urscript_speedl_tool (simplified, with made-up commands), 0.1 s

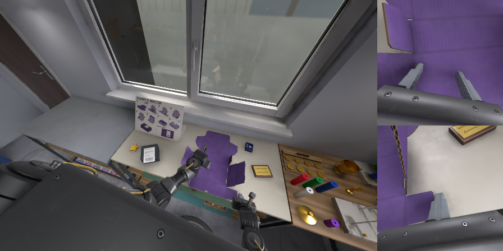R 313 849 193, 24 73 64, 95 -4 -31, 0. L 104 847 398, 19 94 27, 81 0 -58, 75. Base. Camera 864, 0 74 67, 100 0 0

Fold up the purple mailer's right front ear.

right: speedl(in_tool([0.002, -0.020, 0.000, 0.00, 0.00, 0.00]), a=5)
right: rq_move(253)
left: speedl(in_tool([0.000, 0.000, 0.000, 0.00, 0.00, 0.00]), a=5)
left: rq_move(82)
set_base([0.000, 0.000, 0.00])
